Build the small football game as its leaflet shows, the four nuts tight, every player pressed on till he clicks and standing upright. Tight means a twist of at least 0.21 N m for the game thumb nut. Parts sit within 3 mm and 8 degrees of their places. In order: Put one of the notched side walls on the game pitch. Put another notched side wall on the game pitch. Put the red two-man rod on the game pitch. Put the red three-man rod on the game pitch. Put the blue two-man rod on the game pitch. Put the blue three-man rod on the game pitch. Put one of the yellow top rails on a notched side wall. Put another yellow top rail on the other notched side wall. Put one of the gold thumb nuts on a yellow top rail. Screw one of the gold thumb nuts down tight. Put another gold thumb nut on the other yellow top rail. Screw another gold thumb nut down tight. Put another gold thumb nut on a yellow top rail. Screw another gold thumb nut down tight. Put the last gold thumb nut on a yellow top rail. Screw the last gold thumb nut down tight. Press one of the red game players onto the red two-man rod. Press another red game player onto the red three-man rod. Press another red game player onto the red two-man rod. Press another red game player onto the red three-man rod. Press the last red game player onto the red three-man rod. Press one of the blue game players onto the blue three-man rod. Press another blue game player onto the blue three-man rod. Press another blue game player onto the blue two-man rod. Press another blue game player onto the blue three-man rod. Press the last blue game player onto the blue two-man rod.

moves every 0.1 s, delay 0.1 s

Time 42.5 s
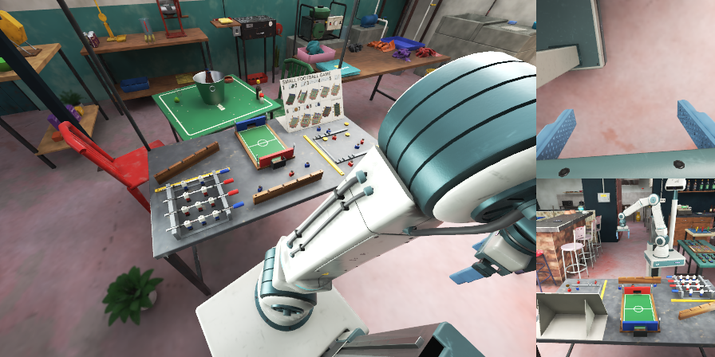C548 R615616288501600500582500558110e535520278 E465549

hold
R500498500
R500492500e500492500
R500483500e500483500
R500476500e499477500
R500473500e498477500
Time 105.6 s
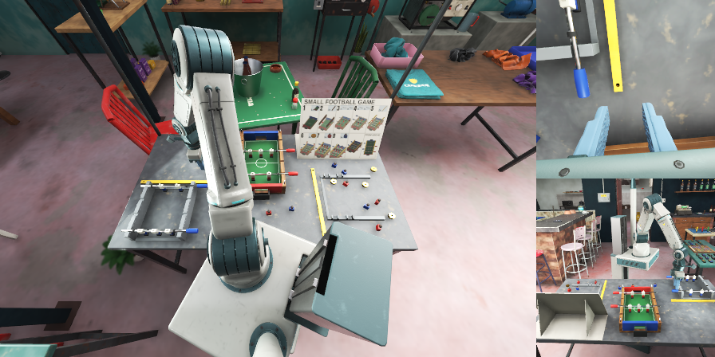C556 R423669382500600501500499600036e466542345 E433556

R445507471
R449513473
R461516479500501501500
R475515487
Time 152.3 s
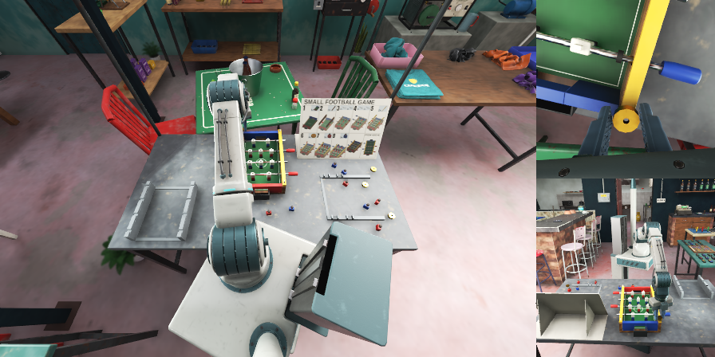C556 R462678447499600501409500459038e470579369 E433556

R501501501500449500500
R499499500501441500500
R499499500501439500500
R499499500501438500500e516501502
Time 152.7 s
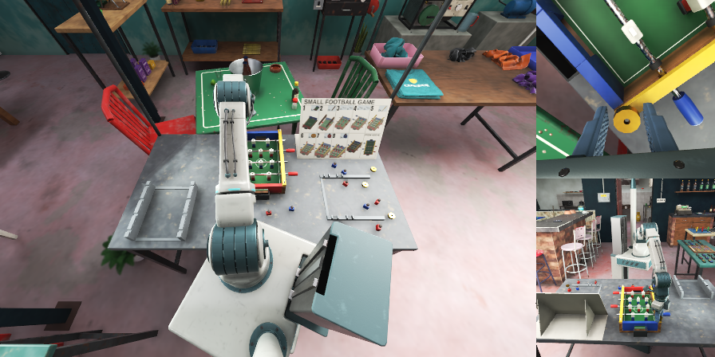C556 R462678448500600501458501409037e474580369 E433556

R500500500500438500500
R500500500500439500500
R499500500500439500500
R499500500500439500500
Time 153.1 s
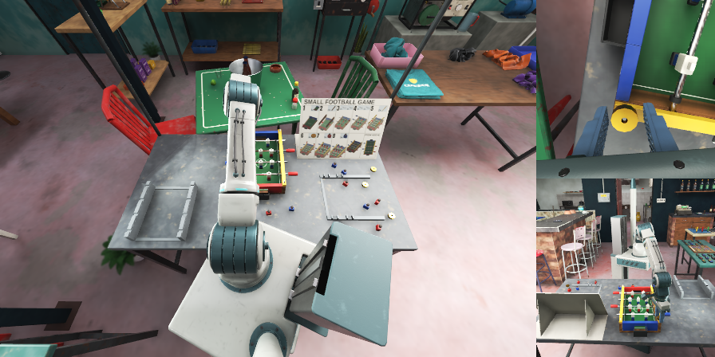C556 R462678448500600501541501409037e479580370 E433556

R500500500500438500500e516505500
R500500500501439500500
R500500500501439500500
R499499500500439500500
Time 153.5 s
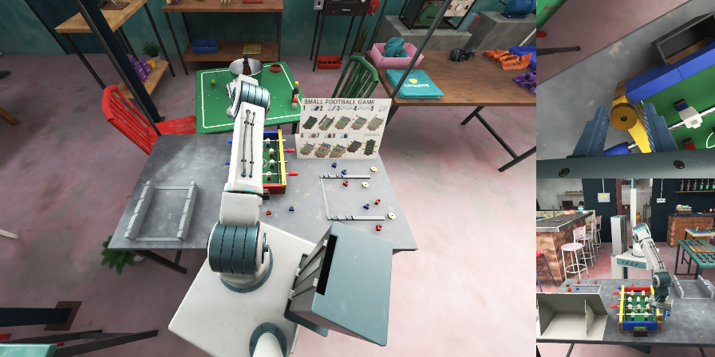C556 R462678448499600501596501472037e485582370 E433556

R499500499500438500500
R500500500500438500500
R500500500500439500500e512509501
R500500500500439500500
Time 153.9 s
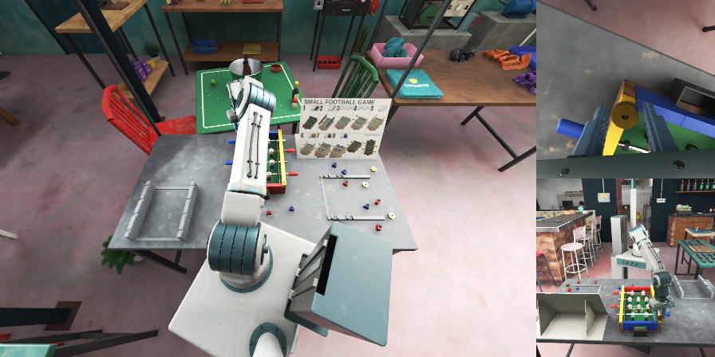C556 R462678448499600500584500555037e489584371 E433556

R500500500501439500500
R500500500501439500500
R499499500501439500500
R500499500500439500500e509509501
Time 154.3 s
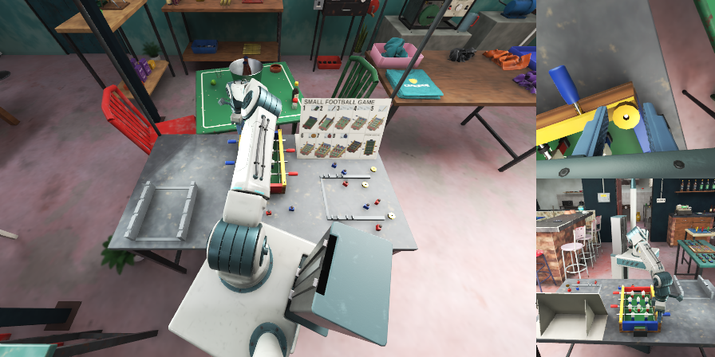C556 R462678448499600500514500599037e493587371 E433556

R500500500500438500500
R500500500500438500500
R500500500501439500500
R499500500501439500500
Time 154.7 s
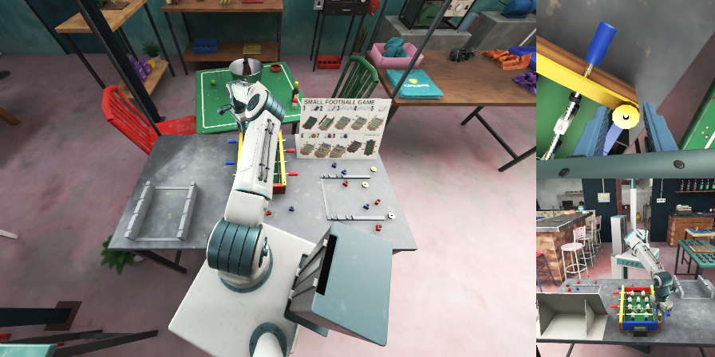C556 R462678448500600500434500575037e496591371 E433556

R499500500501444500478e507507500
R500499500500471500500
R500500499500504500500
R500500499500534500500
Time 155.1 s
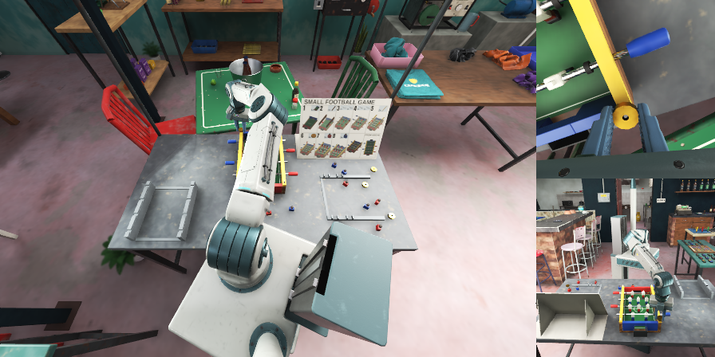C556 R462678448500600500404500527026e498593371 E433556

R500500499500552500500
R500500499499560500500e494495500
R500500499499562501500
R500500499499562501500
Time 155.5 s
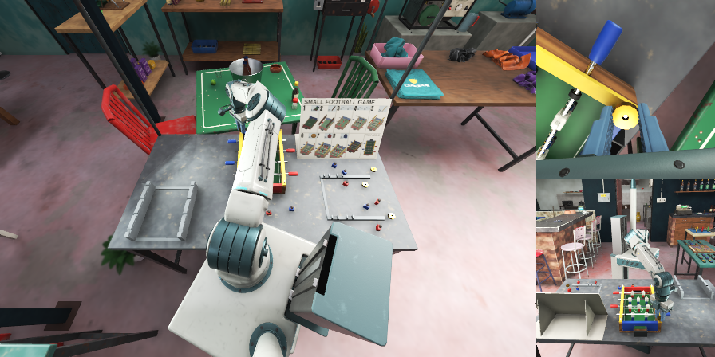C556 R462678448500600500444500583025e496590371 E433556

R500500499499562500500
R500500499499562500500e493494500
R501500499499562500500
R501501499499562500500
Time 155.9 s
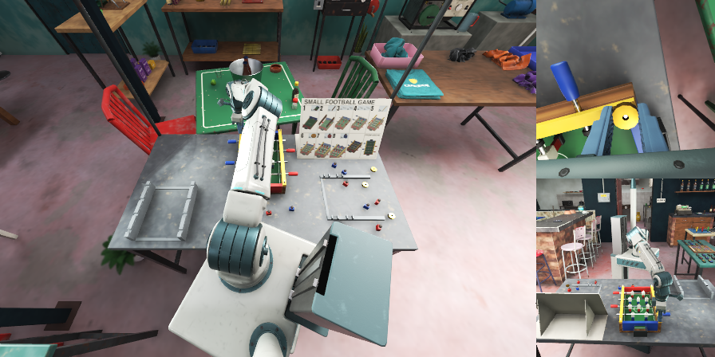C556 R462678448499600501528499596025e493587371 E433556

R501501499499561500500
R501501499499561500500e491496500
R501501499499562500500
R501501499499562500500
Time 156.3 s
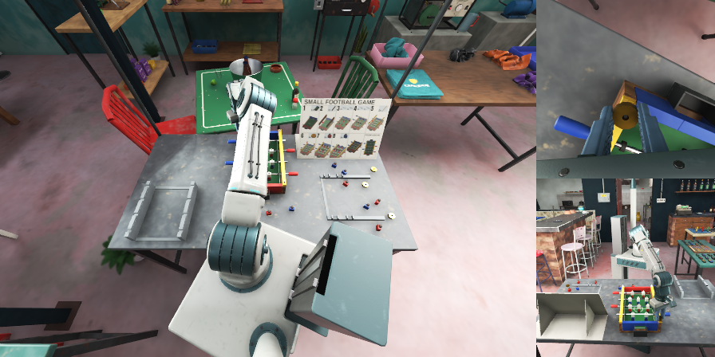C556 R462678448499600502591500542025e489584371 E433556

R501501499499562501500
R501501499499562501500e490496500
R501501499499562501500
R501501499499561500500
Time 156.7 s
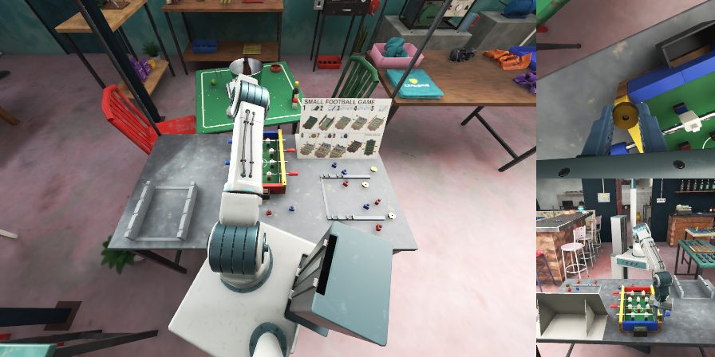C556 R462678448500600502591501458025e485582370 E433556

R502501499499561500500
R502501499499562500500e490498499
R502501499499562500500
R502501499499562500500
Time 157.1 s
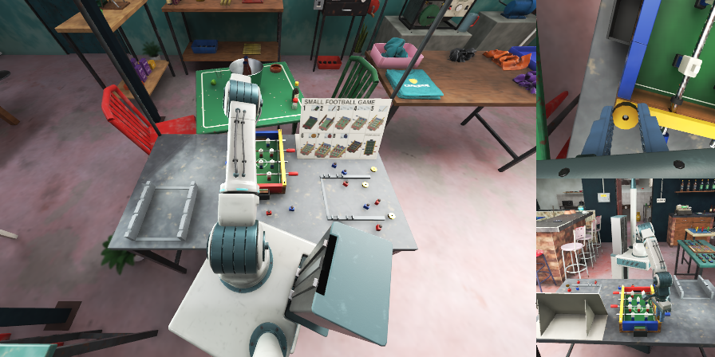C556 R462678448500600501527501404025e480580370 E433556

R502501499499562500500
R502501499499562500500
R503501499499562500500e489500499
R503501499499562500500
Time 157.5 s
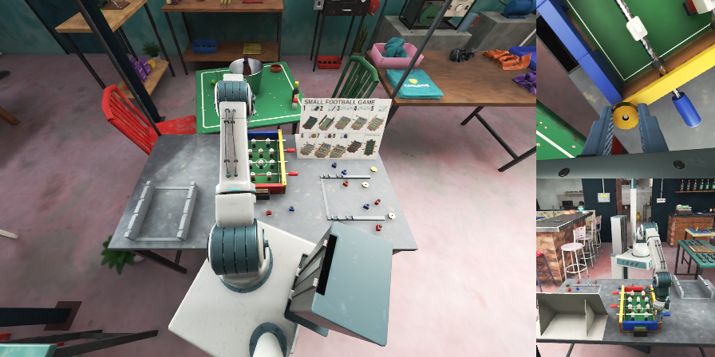C556 R462678448499600501445501417025e474580369 E433556

R503501499499558500500
R503501499499537500500
R503501499499515499500
hold
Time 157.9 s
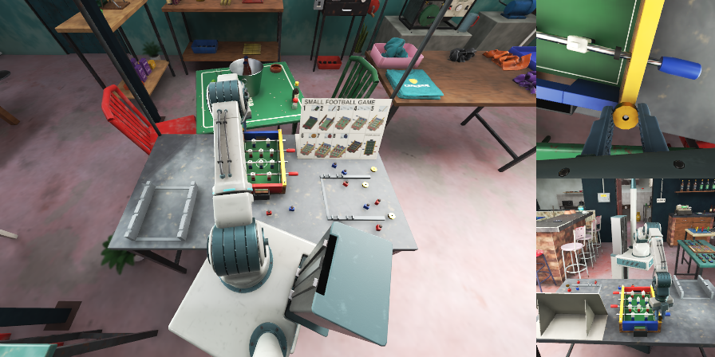C556 R462678448499600501406500467025e470579369 E433556

hold
R500500500500500500500
hold
hold
hold
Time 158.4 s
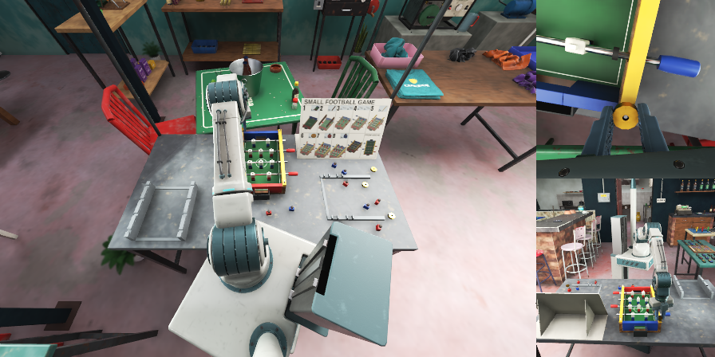C556 R461678448499600501405500468025e469580369 E433556

R500500500500500500500
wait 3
R501500500500498500512
R502500499499490500500
R502501499499480499500
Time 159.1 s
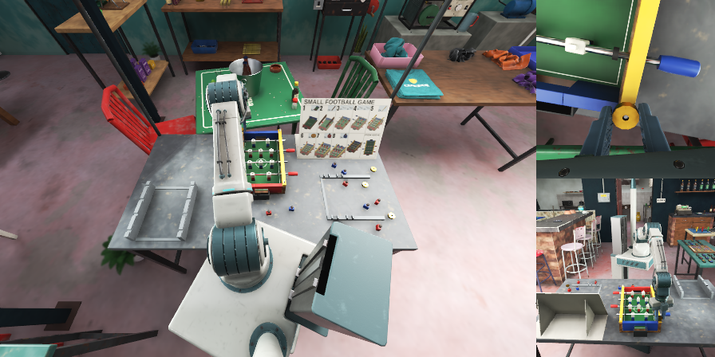C556 R461678448499600501405500468038e469580369 E433556

R501501499500463499500
R500500500500448500500
R500499500500440500500
R500500500501439500500
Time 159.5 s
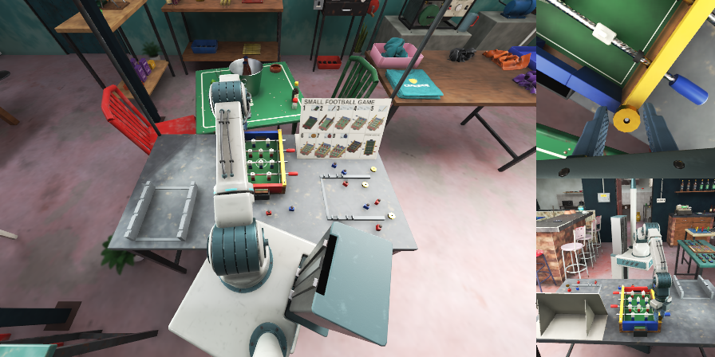C556 R462678448500600501430501428037e472580369 E433556

R500500500501439500500e516499501
R500499500500438500500
R500500500500438499500
R499500500501438500500
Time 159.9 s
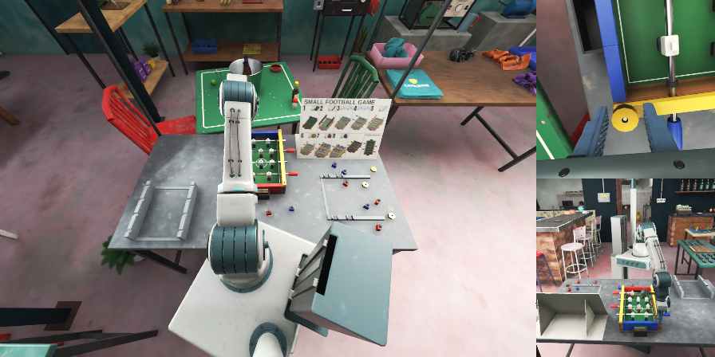C556 R462678448500600501509501400037e477580370 E433556

R499500500500439500500e515504501
R501499500500439500500
R499500500500439500500
R499500499501438500500
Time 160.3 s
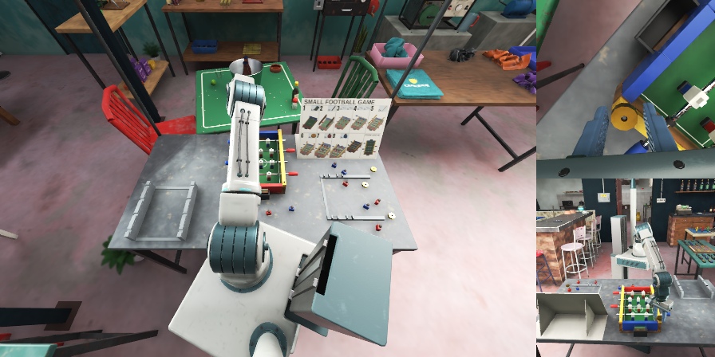C556 R462678448500600502581501442037e483581370 E433556

R499500500501438499500e515506501
R500500500501438499500
R500500500500439499500
R500500500500439500500
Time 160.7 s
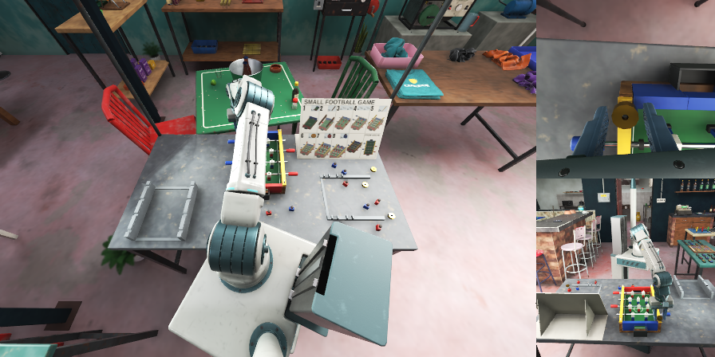C556 R462679448499600502597500524037e488583370 E433556

R499500500500439500500
R500500500501438500500
R500499499501438499500e511508501
R499500499501438499500
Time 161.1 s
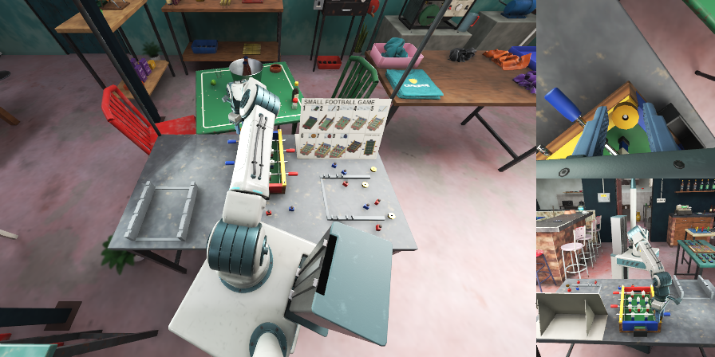C556 R462678448498600502545499589037e492586371 E433556

R500500500500439499500
R499500501500439500500
R500500500500439500500
R500500500501438500500e509509500
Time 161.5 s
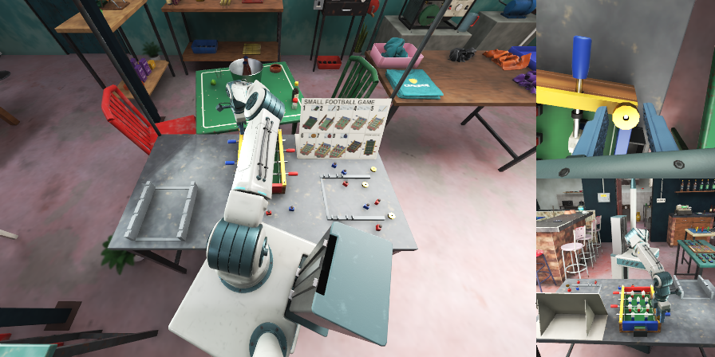C556 R462678448499600500462499592037e495589371 E433556

R500499500501438499500
R500500500501444500478
R500499500500471500500
R500500500500504500500
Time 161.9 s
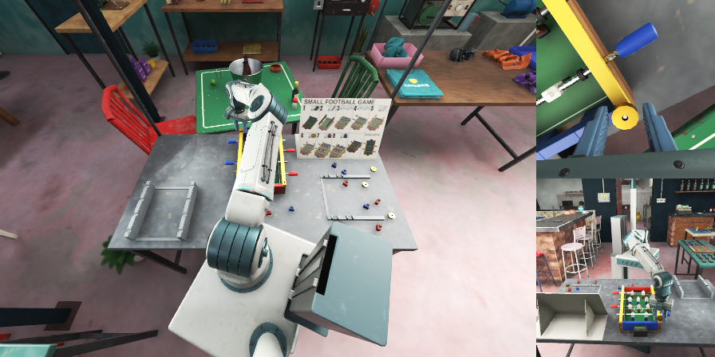C556 R462678448499600500406499533026e498592371 E433556

R500500500500534500500
R500501499500552500500e497495500
R500501499500560501500
R500501499499562501500
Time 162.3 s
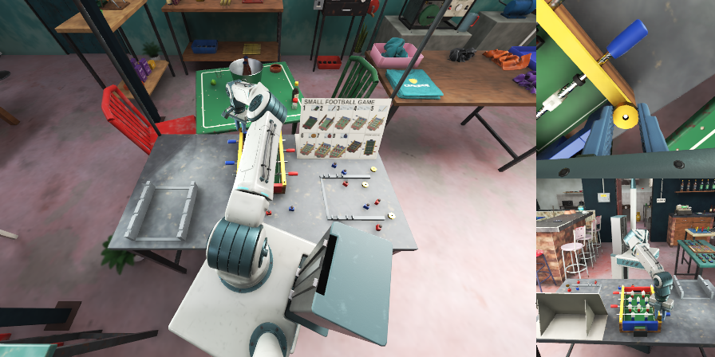C556 R462678448499600501421499562025e497591371 E433556

R500501499499562501500
R500501499499562501500e495493499
R500501499499561501500
R500501499499561501500
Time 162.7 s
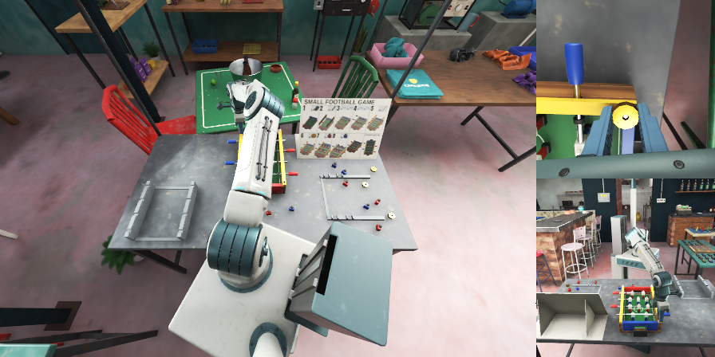C556 R462678448498600501496498600025e495588371 E433556

R500501499499562500500
R501501499499562500500e490494500
R501501499499562501500
R501501499499561501500
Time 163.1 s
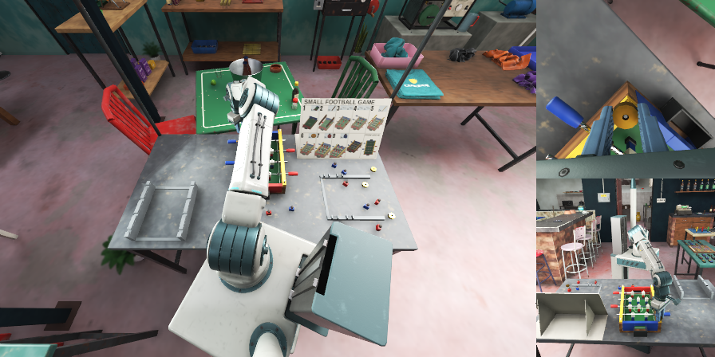C556 R462678448499600503573499569025e491584371 E433556

R501501499499562501500
R501501499498562501500
R501501499498562501500e489498500
R501501499499561501500
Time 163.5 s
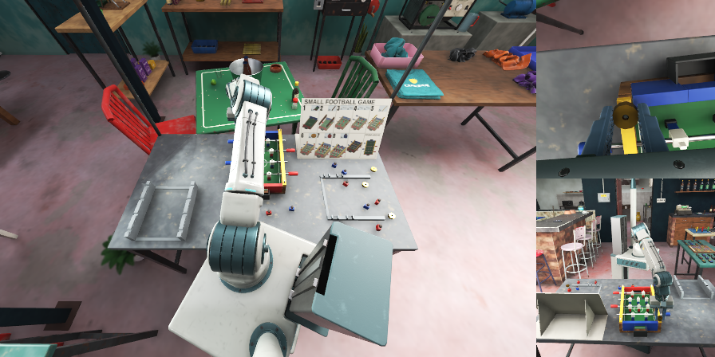C556 R462678448500600503599501489025e486581370 E433556

R502501499499561501500
R502501499499562501500
R502501499499562500500e488499499
R502501499499562500500
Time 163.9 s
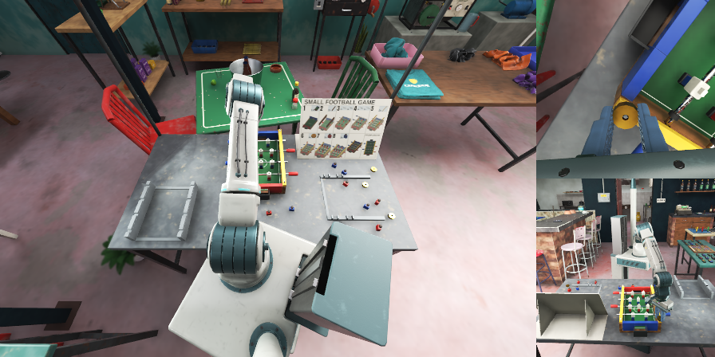C556 R462678448500600502557502418025e480580370 E433556

R503501499499562500500
R503502499499562500500
R503502499499562500500
R503501499499562500500e489501500
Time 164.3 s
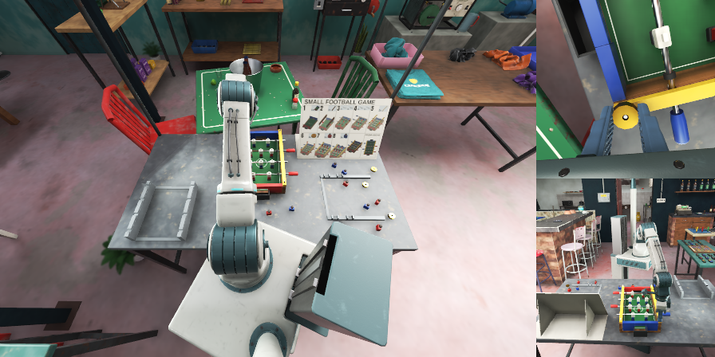C556 R462678448500600502474502403025e475579369 E433556

R503501499499562500500
R503501499499558500500
R503501499499537500500
R503501499499515500500
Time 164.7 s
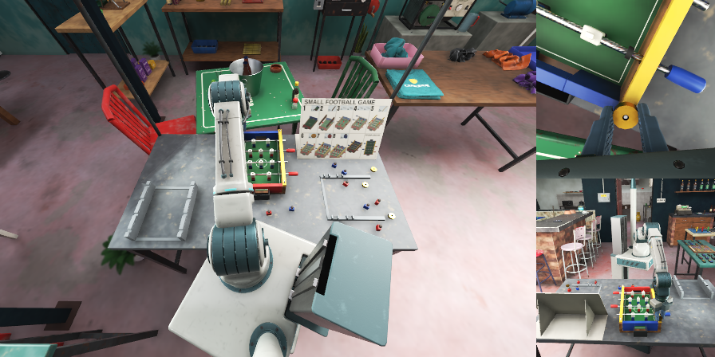C556 R461678448500600501411500455025e470579369 E433556

hold
hold
R500500500500500500500
hold
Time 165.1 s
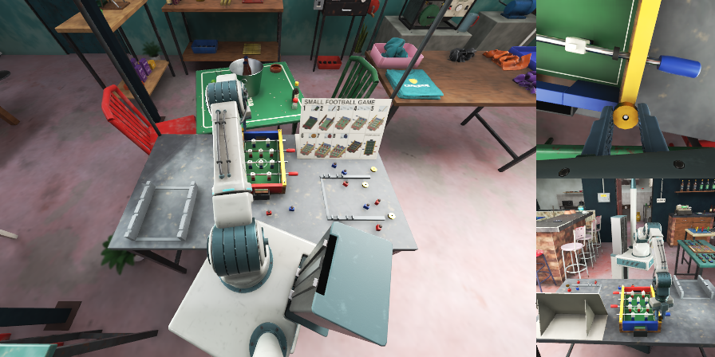C556 R461678448500600501405500468025e469580369 E433556

hold
hold
R500500500500500500500
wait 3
R501500500500498500512
R502501499499490500500
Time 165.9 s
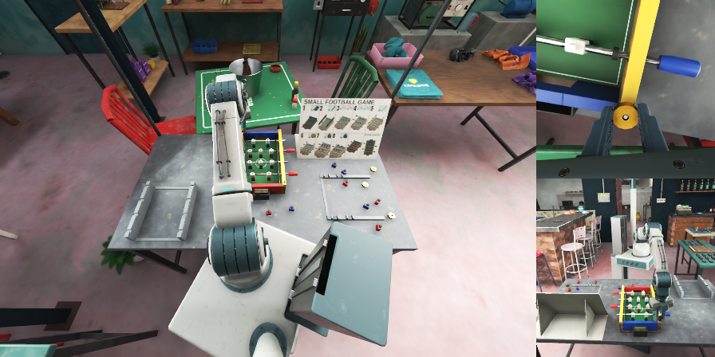C556 R461678448500600501405500469025e469580369 E433556

R503501499499480500500
R502501499500463499500
R500500500500448500500
R499499500500440500500
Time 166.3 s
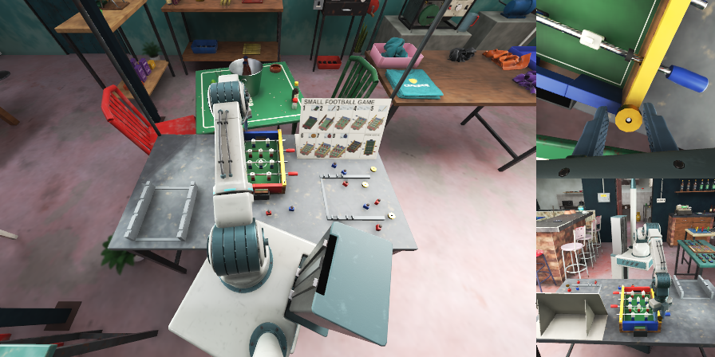C556 R462679448500600500417500444037e470580369 E433556

R500500500500439500500
R500500500501439500500e515499501
R500500500501438500500
R500499500501438500500
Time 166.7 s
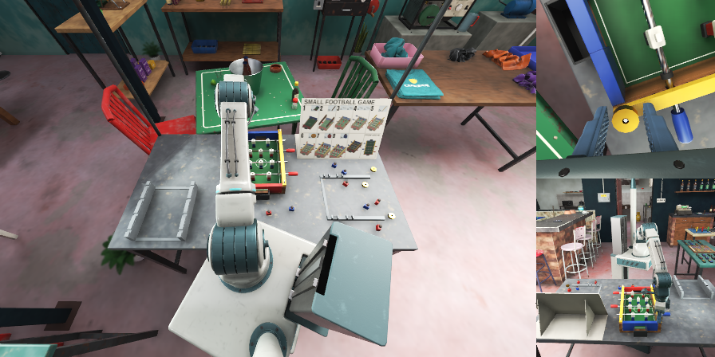C556 R462679448500600501487501401037e475580370 E433556

R499500500500438499500
R499500500500439499500e515504501
R499500500500439499500
R500500500500439500500
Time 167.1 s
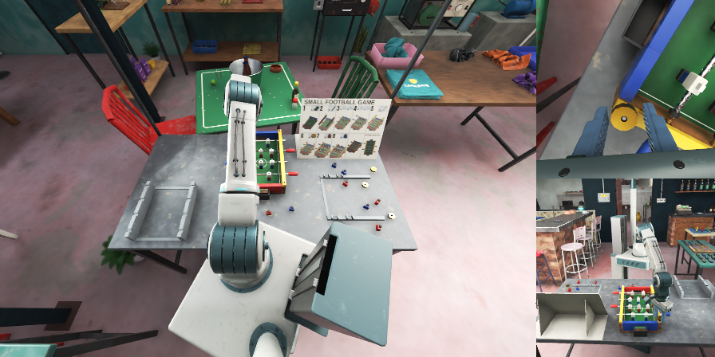C556 R462679448501600502567501426037e481581370 E433556

R499500500500438500500
R500500500500438500500
R500499500501438500500e516506501
R500499500501439500500
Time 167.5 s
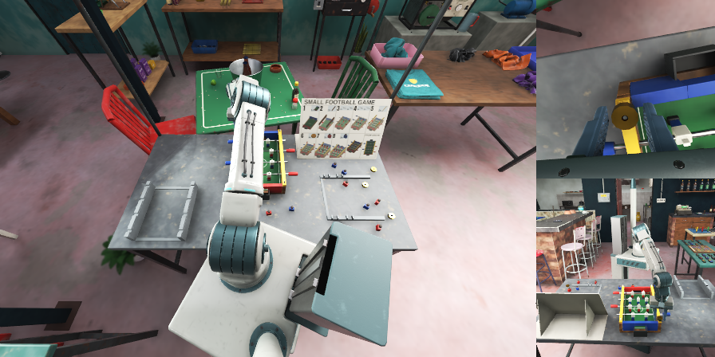C556 R462679448500600502600500503037e486582370 E433556

R499500499501439499500
R499500500500439499500
R499500500500438499500
R500500500500438500500
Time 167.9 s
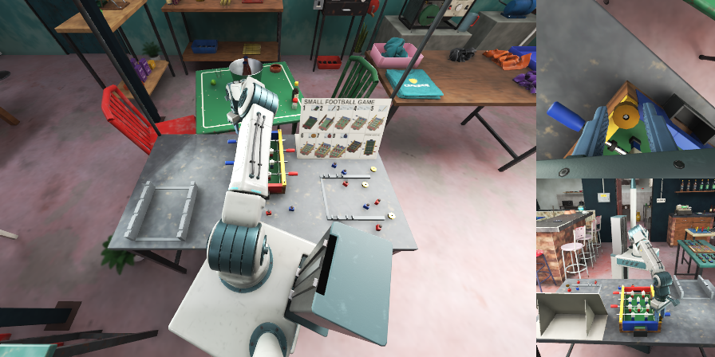C556 R462679448499600502563499578037e491585371 E433556

R499500499501438500500e511509502
R500500500501439500500
R500499500501439499500
R500500500500439499500
